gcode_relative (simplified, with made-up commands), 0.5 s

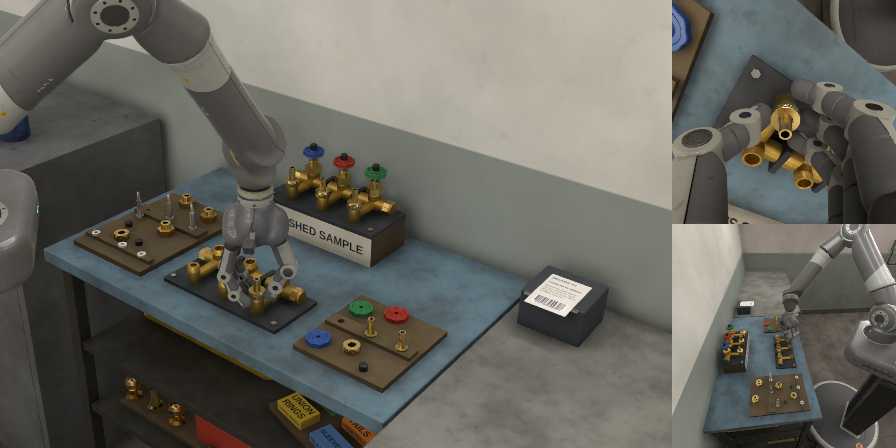R 521 41 62, 0 0 -100, -94 33 0, 25, tips 0 -24 177, 30 15 178, 0 25 179, -30 15 178. Base. Camera 324 -1283 917, 22 85 -48, 97 -24 2

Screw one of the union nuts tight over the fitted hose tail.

G91 G1 X-0.2 Y-1.9 Z0.3 A0.1 B0.0 C-47.3 S9.2
M100 (thumb) 0.0 11.7 -3.2
M100 (index) 0.0 -7.2 -2.0
M100 (middle) 0.0 -9.1 -1.6
M100 (ring) 0.0 -7.1 -2.0
